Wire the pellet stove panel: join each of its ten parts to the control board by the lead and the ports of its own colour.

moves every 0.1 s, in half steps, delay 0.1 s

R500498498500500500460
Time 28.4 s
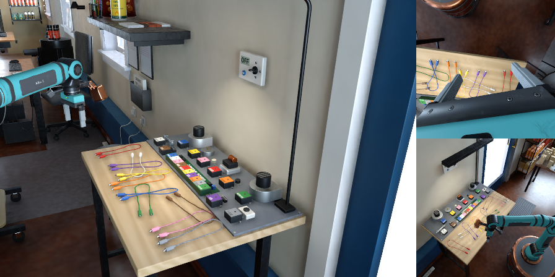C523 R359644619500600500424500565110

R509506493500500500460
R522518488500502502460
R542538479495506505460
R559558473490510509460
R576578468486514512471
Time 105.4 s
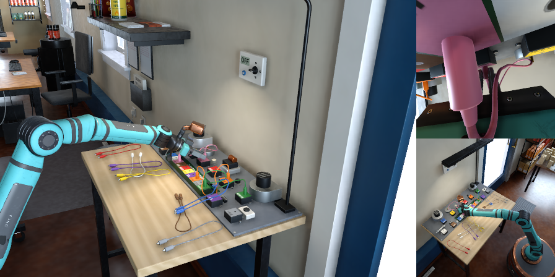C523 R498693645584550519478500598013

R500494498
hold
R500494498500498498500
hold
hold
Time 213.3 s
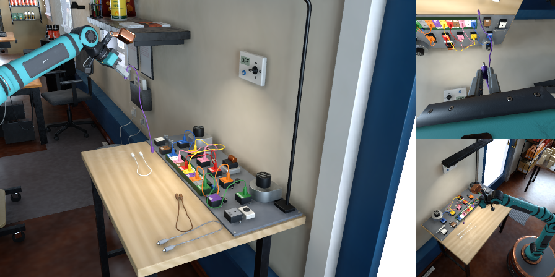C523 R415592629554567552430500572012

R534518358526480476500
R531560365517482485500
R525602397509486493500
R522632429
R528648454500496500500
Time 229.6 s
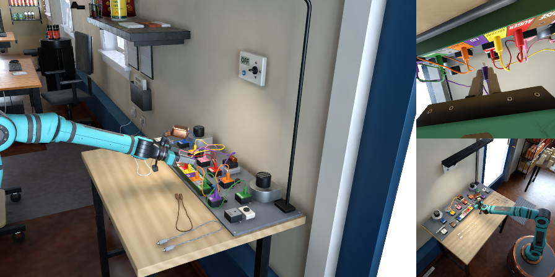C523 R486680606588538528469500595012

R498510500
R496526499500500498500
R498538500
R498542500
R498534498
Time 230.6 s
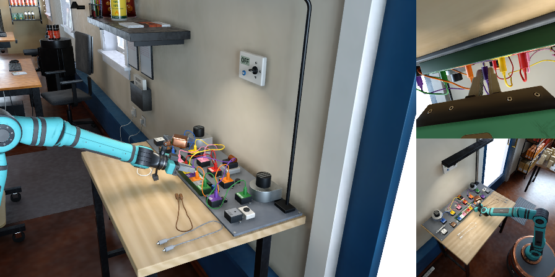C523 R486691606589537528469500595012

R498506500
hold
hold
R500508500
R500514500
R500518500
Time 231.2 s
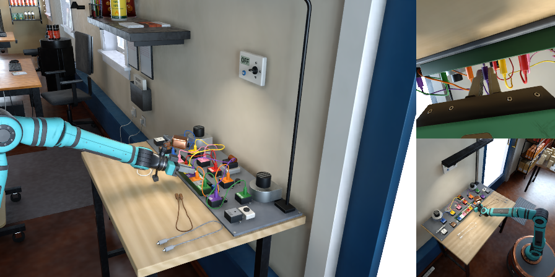C523 R486691606589536528469500595012

R500520500
R500520500
R500518500
R500508500
R498496500
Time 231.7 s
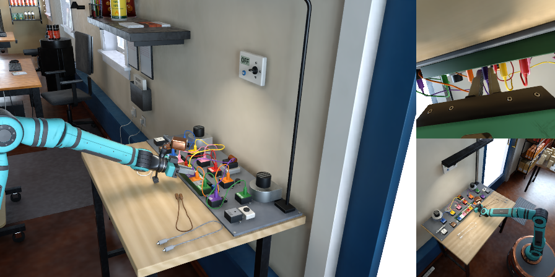C523 R486693606589535528470500595012

R498494500
hold
hold
hold
R496494499500498500510
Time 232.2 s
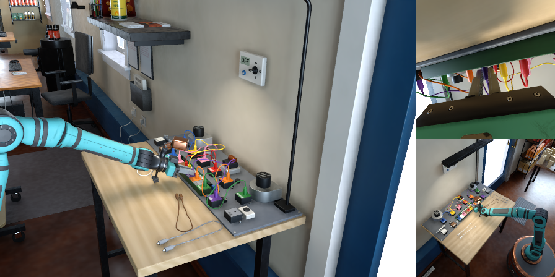C523 R486693606588537528470500595012

R496494499500498500509
hold
hold
R492490499
R476474496
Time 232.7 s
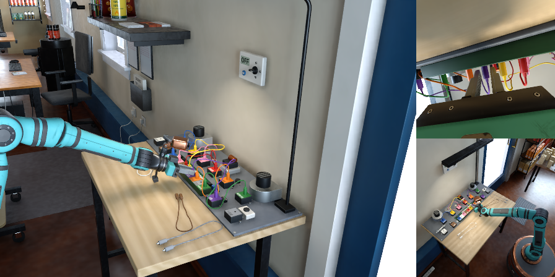C523 R486693606588537529469500595021

R457462501500504502500
R439456512499508506500
R435464526496516513500
R438476532494524523500
R441486537493530531500
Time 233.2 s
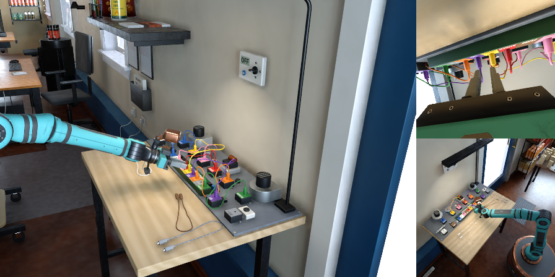C523 R476685608588541523474500597021

R441492539494536537500
R441496539495538540500
R440500541497540542500
R440500541501540543500
R440502543503540543500
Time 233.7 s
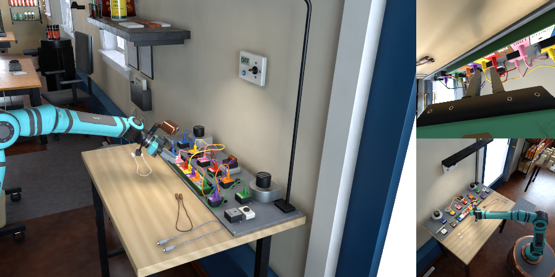C523 R464685617576565499501500600021

R440502543505540541500
R442504543508540540500
R442504543509540540500
R444504541511540540500
R444504541514540539500
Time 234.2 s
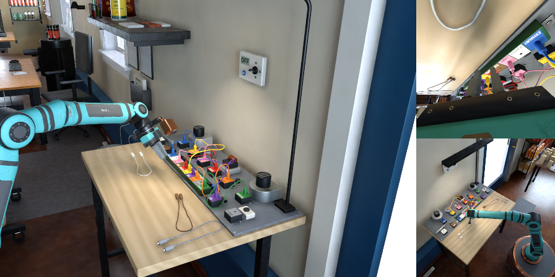C523 R451686627550585484531500595021

R444504541516540537500
R446506542518540536500
R446506542522540536500
R446508542525542535500
R446508542527542533500
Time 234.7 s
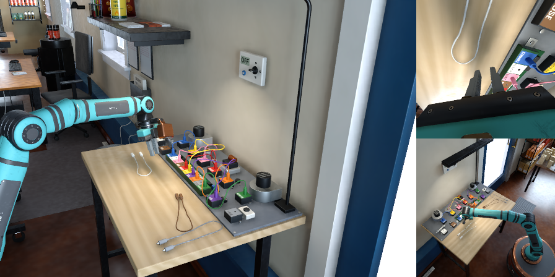C523 R439687637520597487557500582021

R446508542527542531500
R448508544530542529500
R448510544530540527500
R448510542532540526500
R448510542534542524500
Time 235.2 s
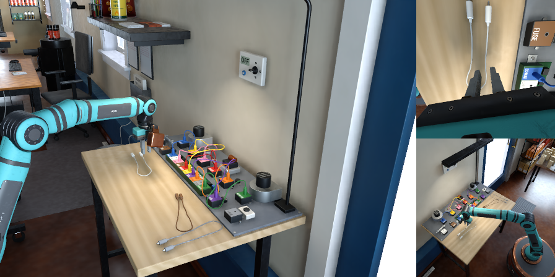C523 R427690647496600505579500561021

R449512540537542522500
R448512542537542518500
R448514542538542516500
R448514544536538514500
R448518544531532509500
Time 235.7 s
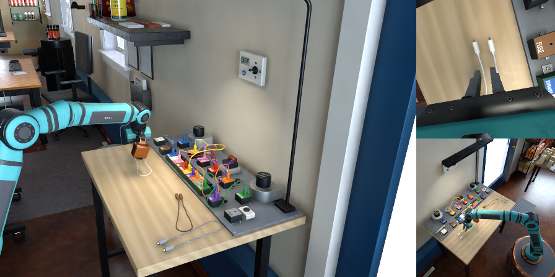C523 R415693657487593534594500535021

R455520539521522506500
R467520529
R481516515
hold
hold
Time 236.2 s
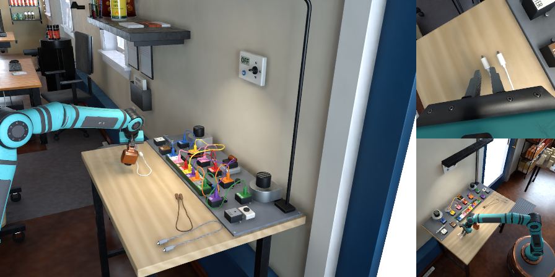C523 R407697664489588547597500523021

hold
hold
hold
R500498498
R502498498
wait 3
R496502510502488500500
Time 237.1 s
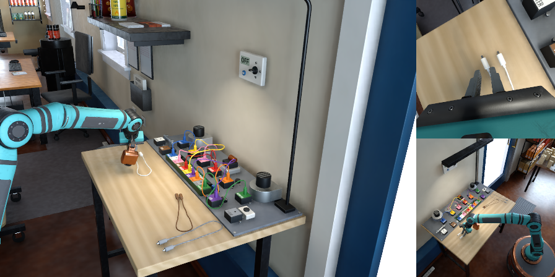C523 R408697664489588547597500523021

R495510519502476500500
R493522527502466502500
R494530525500466502500
R495526517500476500500
R496520510
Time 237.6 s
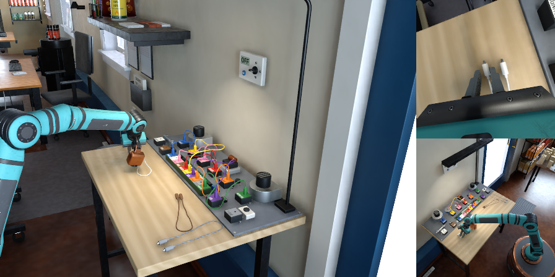C523 R407702669480587544591500541021

R497508504
R498504500
hold
R500498498500500500479
hold
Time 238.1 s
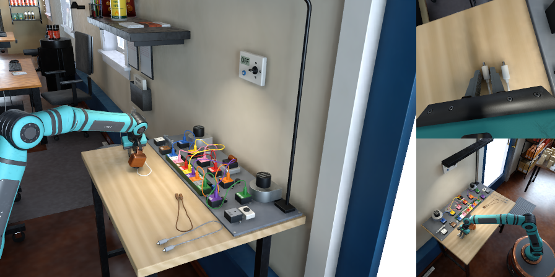C523 R406704670479587544590500544021

hold
hold
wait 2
R498474498
R498450498
R500412498494494497500
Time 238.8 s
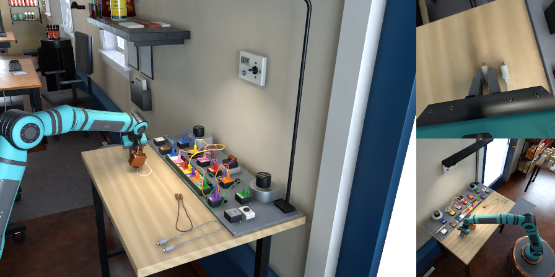C523 R406702670479588543590500544012

R502390498487486492500
R504380499476476486500
R505382497469470481500
R505392497464466476500
R505398497464464472500
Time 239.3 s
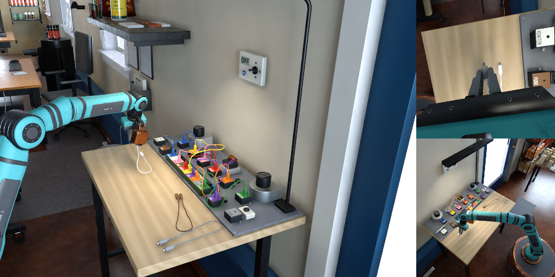C523 R407680670482594527583500556012

R505402497465462470500
R505404497467462468500
R505404497467464466500
R505404497469464464500
R507404497472464463500
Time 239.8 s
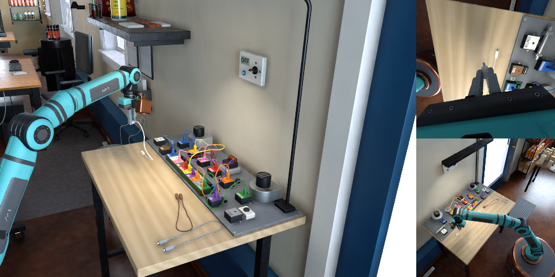C523 R408659670501600499564500577012

R507404497474462461500
R507404497476462460500
R507404495479462458500
R507406495481462456500
R507404495485462455500
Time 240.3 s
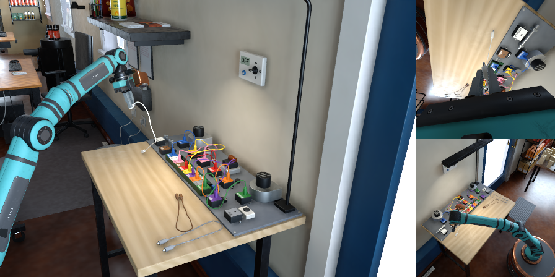C523 R410639669532594486540500592012

R507402495488462453500
R507402493490462454500
R508404489492464452500
R509406483496464453500
R508406477498462453500
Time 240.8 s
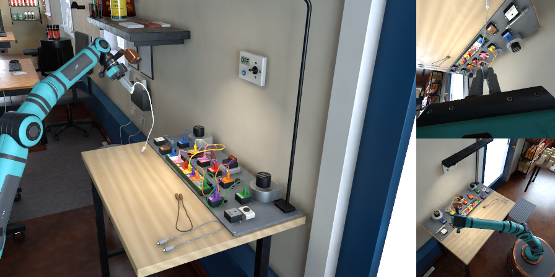C523 R411618669565576491513500599012

R510406467501460456500
R512406453503458458500
R513408435506456463500
R517412410507452473500
R520420384505452483500
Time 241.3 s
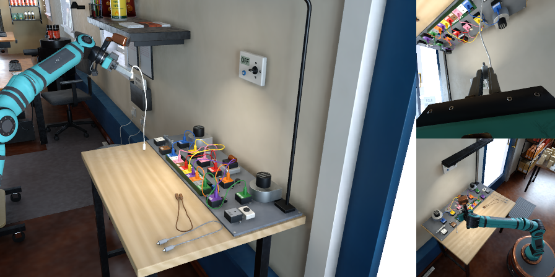C523 R414599660585551514483500599012

R522438360503460492500
R520458355502474498500
R514478393502486500500
hold
hold
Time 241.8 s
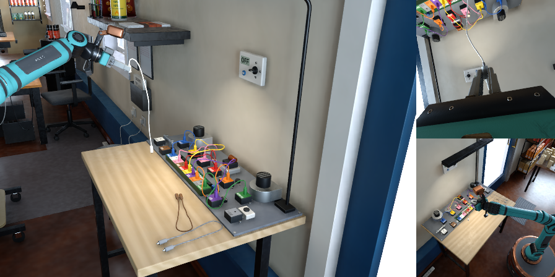C523 R417588635582546534461500592012

hold
hold
hold
R499496496
R499496496
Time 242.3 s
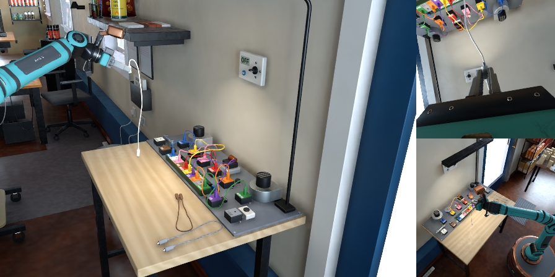C523 R417588633581547534461500592012

R499496494
hold
hold
hold
hold
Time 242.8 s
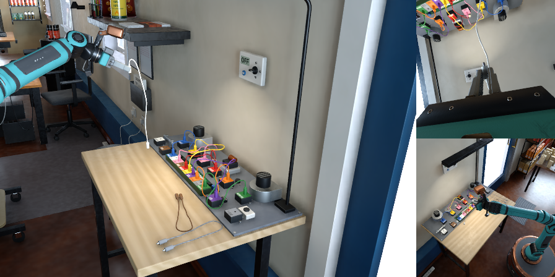C523 R417588633581547534461500592012

R508498442
R515498387
R519496339
R519498327
R522506333
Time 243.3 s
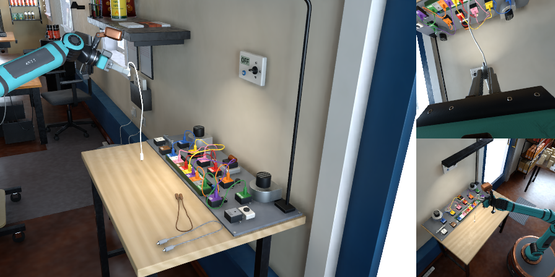C523 R420588614582546535461500592012

R524514336
R521524337
R519538341
R518564357
R516594381
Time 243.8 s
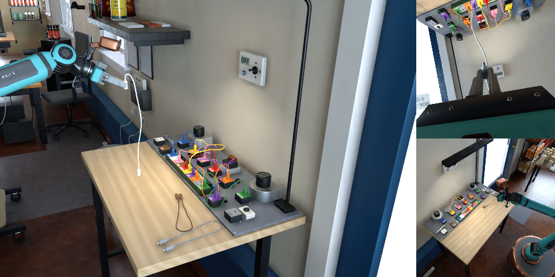C523 R424593580581546535461500592012

R514624427
R515644474
R520646526
R530638564
R539620594
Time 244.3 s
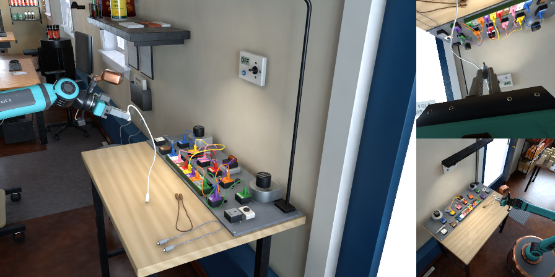C523 R428621570582546534461500592012

R548606614
R554590625
R557578631
R558568636
R558562638
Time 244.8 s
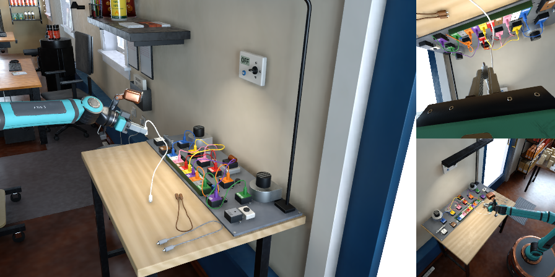C523 R440643596581547534461500592012

R560560638
R560560638
R560564636
R559570634
R558578627
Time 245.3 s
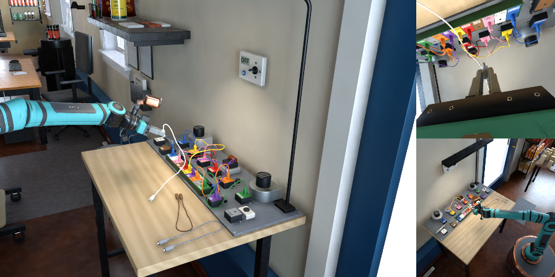C523 R454657626581547534461500592012

R551586618
R540588590
R525582557
R512560526
R503538509
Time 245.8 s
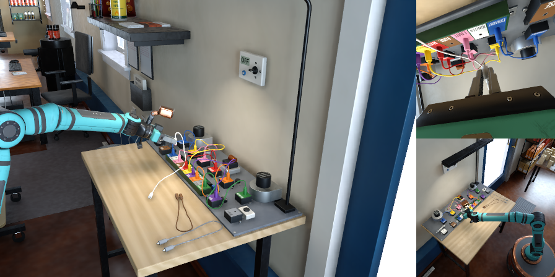C523 R463676647582547534461500592012

R500518502
hold
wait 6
R500498500
hold
hold
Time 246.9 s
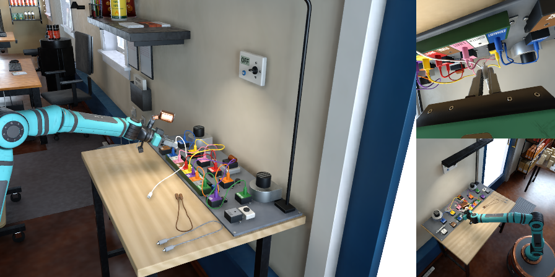C523 R464680648582547534461500592012

hold
R498512498
R498526498
R498540500
R500540500
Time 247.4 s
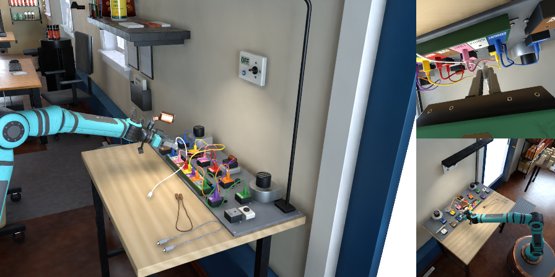C523 R464682648582547534461500592012

R498536498
R498528498
R498518498
R500512498
R500510498
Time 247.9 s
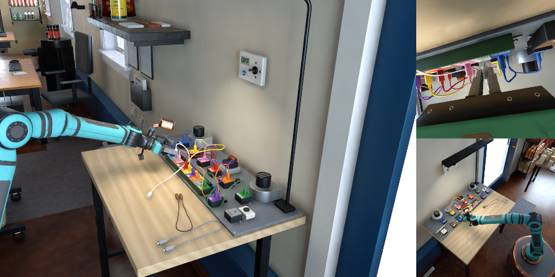C523 R464690648582547534461500592012

R498508498
R498506500
R498504500500500500500
hold
hold
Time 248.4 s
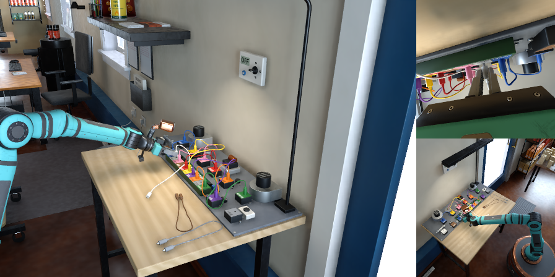C523 R464691648582546534461500592012

hold
R500510498
R500514498
R500520500
R500522500
hold
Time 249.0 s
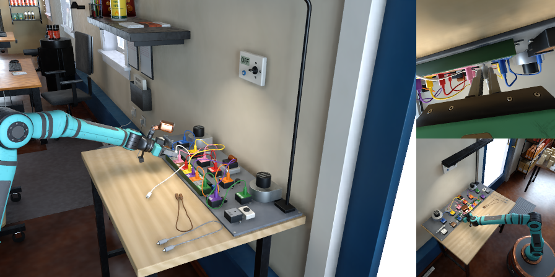C523 R464692648582545535461500592012

hold
R500506500
R498496498
R498494498
hold
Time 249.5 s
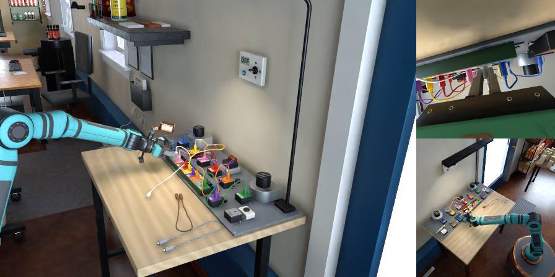C523 R464693648582546534461500592012

hold
hold
R498494498502500498510
R498494498502500498509
hold
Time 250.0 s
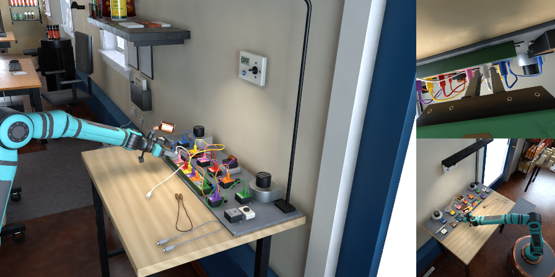C523 R464692648582546535461500592022

R498498500
R493490495
R480474486
R470458471497496504500
R469450452494492511500
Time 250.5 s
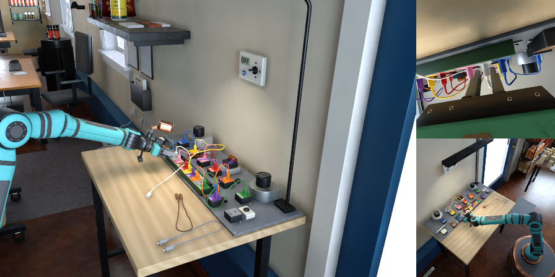C523 R463691647582546535461500592021

R475456443491488519500
R483470442487484526500
R490480450485482530500
R494486452483480532500
R494488450481478531500
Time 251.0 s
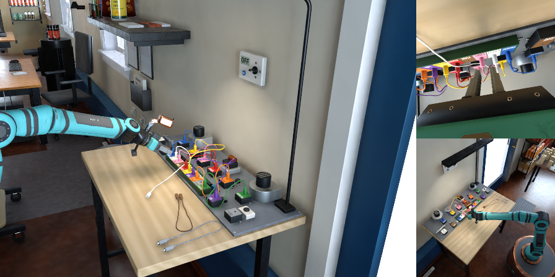C523 R458684637571559538453500588021

R493488444478476535500
R492492438473472538500
R493492436471470542500
R491494436467468541500
R493494434465470539500
